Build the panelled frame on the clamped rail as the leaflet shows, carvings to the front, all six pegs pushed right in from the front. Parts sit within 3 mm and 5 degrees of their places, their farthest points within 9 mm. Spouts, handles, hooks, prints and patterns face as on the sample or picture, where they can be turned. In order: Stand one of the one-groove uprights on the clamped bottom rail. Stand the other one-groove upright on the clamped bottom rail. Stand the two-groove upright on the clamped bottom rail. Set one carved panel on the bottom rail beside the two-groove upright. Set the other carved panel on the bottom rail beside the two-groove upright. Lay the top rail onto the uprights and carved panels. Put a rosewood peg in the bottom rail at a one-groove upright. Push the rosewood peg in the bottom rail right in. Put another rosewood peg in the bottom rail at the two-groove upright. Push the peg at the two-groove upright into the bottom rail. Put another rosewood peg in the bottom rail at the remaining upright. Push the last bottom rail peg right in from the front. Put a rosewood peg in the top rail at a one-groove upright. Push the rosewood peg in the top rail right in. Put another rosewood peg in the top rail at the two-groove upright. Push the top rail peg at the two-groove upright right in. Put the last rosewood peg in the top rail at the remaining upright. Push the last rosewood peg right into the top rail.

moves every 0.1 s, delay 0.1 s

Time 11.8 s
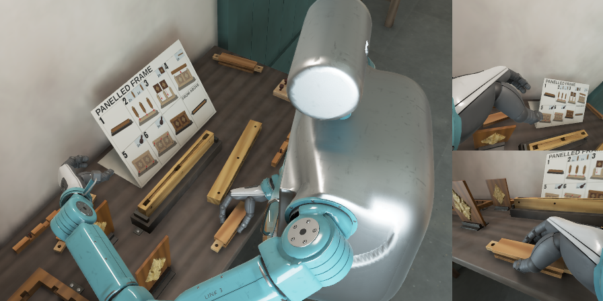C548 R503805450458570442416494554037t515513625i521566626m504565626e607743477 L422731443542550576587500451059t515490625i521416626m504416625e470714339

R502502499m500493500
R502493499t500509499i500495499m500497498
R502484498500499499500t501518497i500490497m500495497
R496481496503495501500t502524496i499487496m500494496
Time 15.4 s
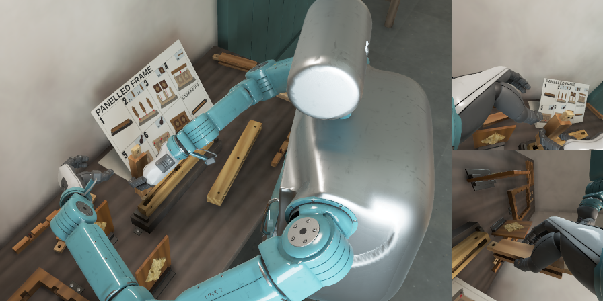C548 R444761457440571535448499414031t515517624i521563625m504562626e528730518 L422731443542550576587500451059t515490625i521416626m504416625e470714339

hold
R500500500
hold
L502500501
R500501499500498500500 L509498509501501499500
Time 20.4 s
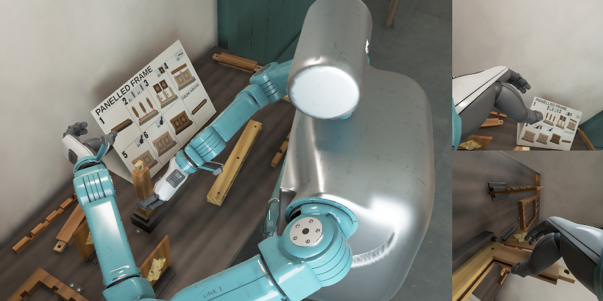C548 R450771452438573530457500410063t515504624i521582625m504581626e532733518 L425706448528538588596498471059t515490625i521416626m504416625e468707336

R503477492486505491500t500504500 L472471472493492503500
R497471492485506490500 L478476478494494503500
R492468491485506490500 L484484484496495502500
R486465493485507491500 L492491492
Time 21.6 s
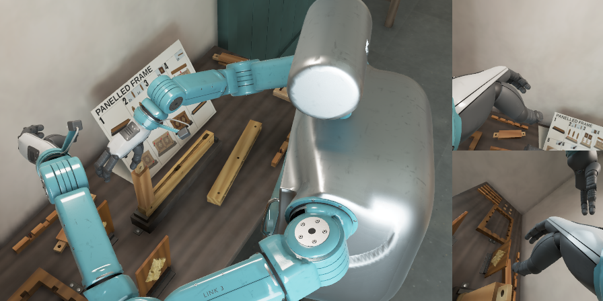C548 R434735444474596491426474438061t515509624i521584625m504584626e512721510 L411692434514550586599500484059t515490625i521416626m504416625e466695332

R467487506488512493500
R467492508488512493500
R467496509488512494500
R468501510488513494500
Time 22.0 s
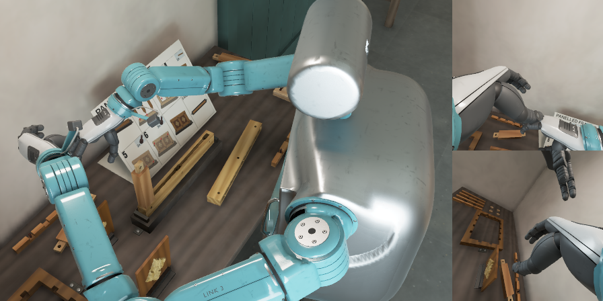C548 R420729446482596478414474457061t515509624i521584625m504584626e505717504 L411692434514550586599500484059t515490625i521416626m504416625e466695332

R469504510489513494500
R472507510489512495500
R475509510490511496500
R481510508492509496500
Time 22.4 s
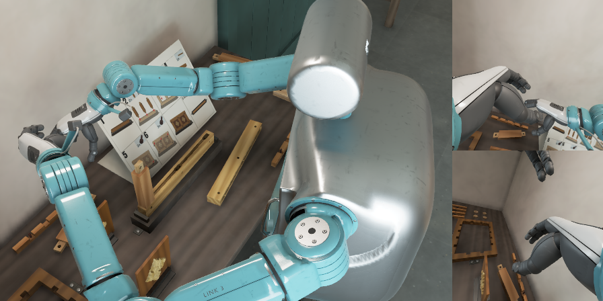C548 R407730449486592464405477478061t515509624i521584625m504585626e501714498 L411692434514550586599500484059t515490625i521416626m504416625e466695332

R487508505494507497500
R494505503497504499500
hold
hold
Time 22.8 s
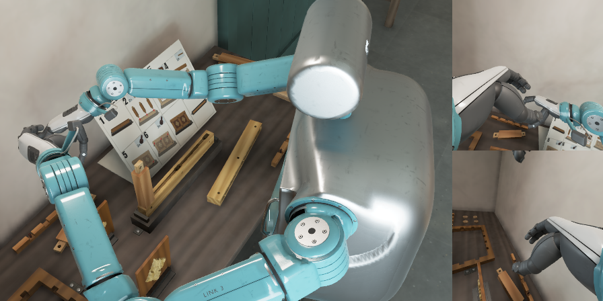C548 R401733452486589457403480489061t515509624i521584625m504585626e499713495 L411692434514550586599500484059t515490625i521416626m504416625e466695332

hold
hold
R500504500e499504500 L500504500e499508502
R500510500e499512499 L499510500e499519504
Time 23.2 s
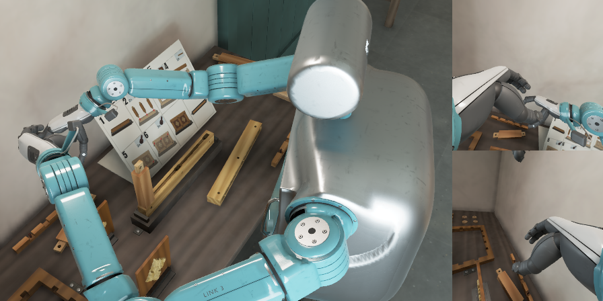C548 R402733452486589457403479490061t515509624i521584625m504585626e499713495 L411692434514550586599500484059t515490625i521416626m504416625e466695332

R499517500e499521498 L499518501e498528505
R499522500e499527497 L499522501e498533505
R499527500e499529498 L500527500e499536505
R500526500e499528499 L500525500e499534504
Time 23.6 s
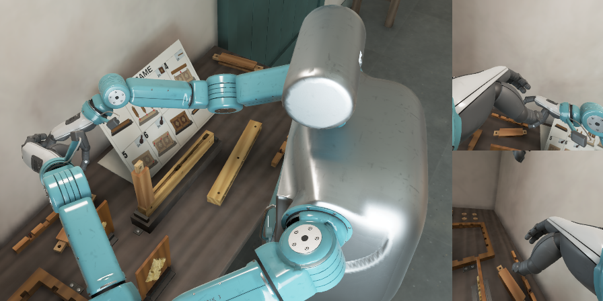C548 R401742452486589457403479490061t515509624i521584625m504585626e499721494 L410700434514550586599500484059t515490625i521416626m504416625e465705333

R500523500e499526500 L500523501e498530503
R500519500e498525500 L500520501e497526503
R500519500e498525500 L500519500e497526502
R500520500e498525501 L500521500e497527502
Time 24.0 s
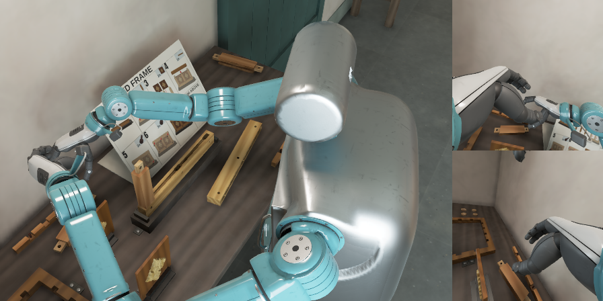C548 R401751452486589457403479490061t515509624i521584625m504585626e499732494 L410710435514550586599500484059t515490625i521416626m504416625e464718335

R500520500e497524501 L499520500e497526502
R500520500e497524501 L500520500e497526503
R500520500e497524501 L500519500e497526503
R500520500e497525501 L500520500e496526503
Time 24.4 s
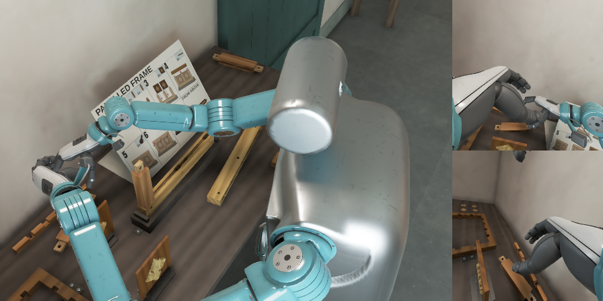C548 R401760452486589457403479489061t515509624i521584625m504585626e498743494 L410719434514550586599500484059t515490625i521416626m504416625e463730336

R500519500e497526501 L500520500e496526503
R500519500e497526501 L501519500e496527503
R500519500e497526501 L501519500e496527504
R500517500e497525501 L501517500e495527504
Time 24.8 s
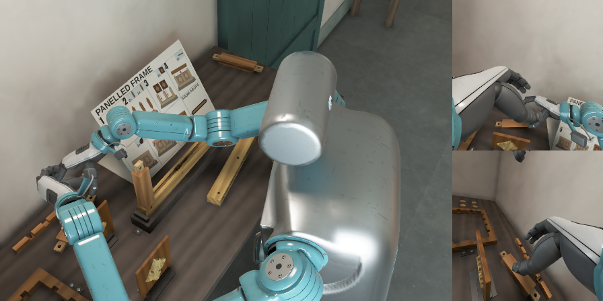C548 R401768452486589457403479490061t515509624i521584625m504585626e497754495 L410727434514550586599500485059t515490625i521416626m504416625e462741337

R501514500e496524501 L500513500e494525505
Re496516500 L501507500e496518506
L501501500e498509504
hold
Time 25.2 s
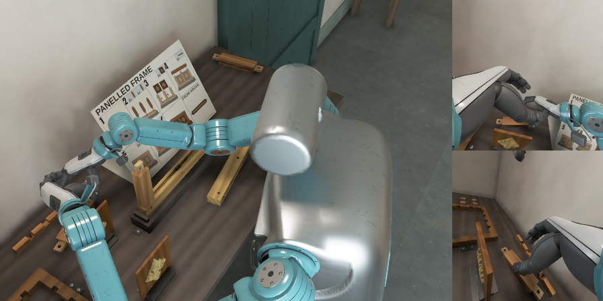C548 R401773452486589457403479490061t515509624i521584625m504585626e496764495 L410731434514550586599500485059t515490625i521416626m504416625e460751339

hold
hold
hold
R494507500497502499500e499497501
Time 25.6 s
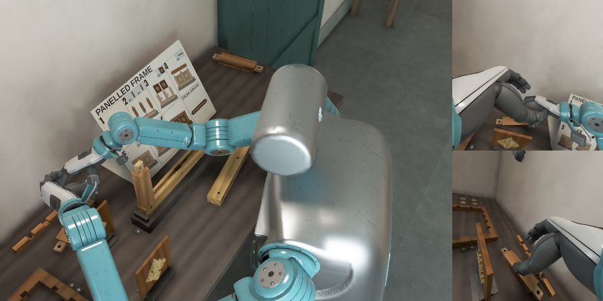C548 R401773452486589457403479490061t515509624i521584625m504585626e495764495 L411731434514550586599500484059t515490625i521416626m504416625e460752339

R487513500494505498500e498495501
R482519501491509497500e497498495
R481523501488511496500
R484523500486511495500
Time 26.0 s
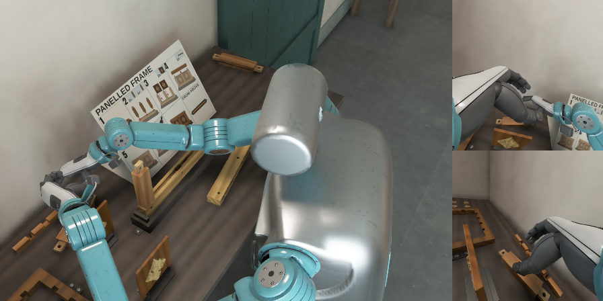C548 R396778452484585450402482500061t515509624i521584625m504585626e495762495 L411731434514550586599500484059t515490625i521416626m504416625e460752339

R488520500486511495500
R491520500486511495500
R493522499487509495500
R496522498491506496500
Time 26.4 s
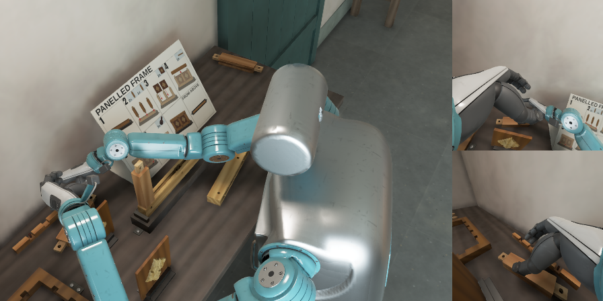C548 R391787451481574436402492518061t515509624i521584625m504585626e494764489 L411731434514550586599500484059t515490625i521416626m504416625e460752339

R498519498495503498500
R499512499
hold
hold
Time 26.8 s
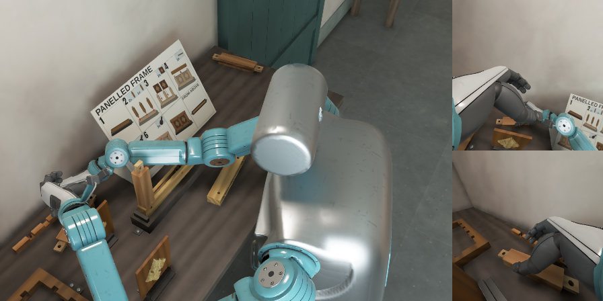C548 R390793450481570431403496523061t515509624i521584625m504585626e495765487 L411731434514550586599500484059t515490625i521416626m504416625e460752339

hold
R500507498t500506500i500495500m500495500
R500514496501500499500e499499499
R500518496t500505500i500495500m500495500e499498501
R499518498t500504500i500497500m500499499e499498500
